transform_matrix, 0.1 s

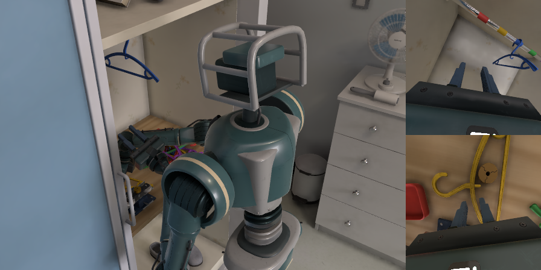R 602 -21 31, 19 11 -98, 41 -91 -2, 28. L 440 57 370, 92 -4 40, -14 -96 24, 36. Base. Camera -388 804 1084, 48 -68 -55, -82 -57 -1
right matrix: 0.890 0.413 0.193 0.602 0.399 -0.911 0.108 -0.021 0.221 -0.019 -0.975 0.031; gripper: 0.028
left matrix: -0.371 -0.142 0.918 0.440 0.276 -0.960 -0.037 0.057 0.887 0.240 0.395 0.370; gripper: 0.036
base: 0.000 0.000 0.000

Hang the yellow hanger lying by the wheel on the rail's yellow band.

right matrix: 0.889 0.417 0.188 0.602 0.404 -0.909 0.105 -0.018 0.215 -0.017 -0.976 0.014
left matrix: -0.371 -0.142 0.918 0.440 0.277 -0.960 -0.037 0.057 0.887 0.240 0.395 0.370
